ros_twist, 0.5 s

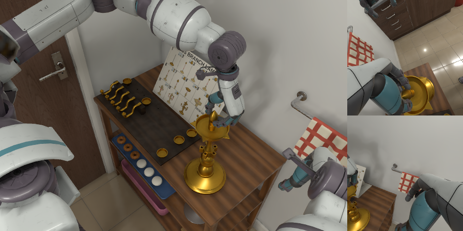R 565 -505 444, 0 35 -93, 100 2 1, 43, tips 21 15 153, 22 101 155, 9 55 93. L 606 -191 383, -6 45 -89, -15 88 45, 23, tips 22 -35 153, 35 -79 155, 9 -79 154. Base. Camera 61 -608 1117, 44 51 -74, 76 -65 0

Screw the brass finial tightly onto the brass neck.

right_twist: {linear: {x: 0.000, y: 0.000, z: 0.000}, angular: {x: 0.00, y: 0.00, z: 0.00}}
right_gripper: {position: 0.042}
right_thumb: {thumb_x: 0.000, thumb_y: 0.000, thumb_z: 0.000}
right_index: {index_x: 0.000, index_y: 0.000, index_z: 0.000}
right_middle: {middle_x: 0.000, middle_y: 0.000, middle_z: 0.000}
left_twist: {linear: {x: -0.005, y: 0.001, z: 0.000}, angular: {x: 0.00, y: 0.00, z: -2.06}}
left_gripper: {position: 0.009}
left_thumb: {thumb_x: -0.002, thumb_y: 0.000, thumb_z: -0.002}
left_index: {index_x: 0.000, index_y: 0.000, index_z: 0.000}
left_middle: {middle_x: -0.001, middle_y: -0.002, middle_z: 0.001}
cmd_vel: {linear: {x: 0.000, y: 0.000}, angular: {z: 0.000}}
